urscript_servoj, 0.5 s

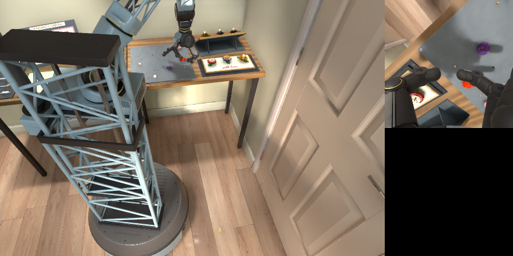R joints 52 45 36 117 -48 33 -47, 590 -226 882, 2 1 -100, 43 90 1, 29, tips 0 -27 158, 30 124 157, 0 25 160, -30 124 157. Torso joints 556. Camera -615 -398 1691, 65 7 -75, 11 -99 0
servoj([0.9100, 0.7788, 0.6231, 2.0480, -0.8354, 0.5684, -0.8205])
rq_move(206)
set_thumb([0.000, -0.027, 0.158])
set_index([0.030, 0.124, 0.157])
set_middle([0.000, 0.025, 0.160])
set_ring([-0.030, 0.124, 0.157])
set_torso([0.556])

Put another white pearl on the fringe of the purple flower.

servoj([0.6646, 0.6614, 0.5249, 2.2866, -0.8903, 0.4003, -0.4409])
set_index([0.030, 0.124, 0.158])
set_ring([-0.030, 0.124, 0.158])
